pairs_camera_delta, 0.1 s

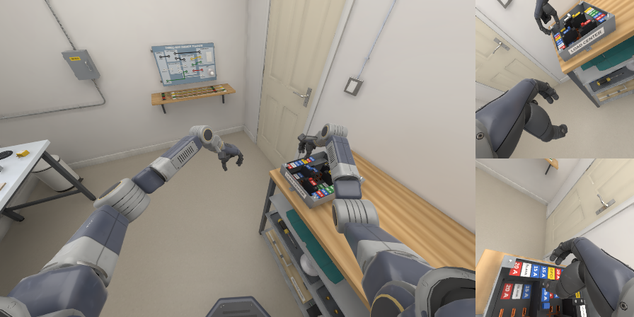R 339 -21 813, 0 73 69, -3 -69 73, 37, tips 15 21 124, 24 73 125, 7 72 125, -10 40 66, -21 39 60. L -26 34 746, 0 73 68, -85 36 -39, 53, tips 15 -13 124, 24 -80 125, 7 -81 126, -10 -41 66, -21 -39 59. Base. Head -3 43. Camera 672, 0 -73 -68

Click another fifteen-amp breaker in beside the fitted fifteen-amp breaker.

R: position x=-1 y=+0 z=+0 grip=-1 thumb thumb_x=+0 thumb_y=+0 thumb_z=+0 index index_x=+0 index_y=+0 index_z=+0 middle middle_x=+0 middle_y=+0 middle_z=+0 ring ring_x=+0 ring_y=+0 ring_z=+0 little little_x=+0 little_y=+0 little_z=+0 | L: position x=-1 y=+0 z=+0 rotation rx=+0.0 ry=+0.1 rz=-0.1 grip=+1 thumb thumb_x=+0 thumb_y=+1 thumb_z=+0 index index_x=+0 index_y=+0 index_z=+0 ring ring_x=+0 ring_y=+0 ring_z=-1 little little_x=+0 little_y=+0 little_z=+0 | base forward=-1 left=-4 turn_left=-0.6
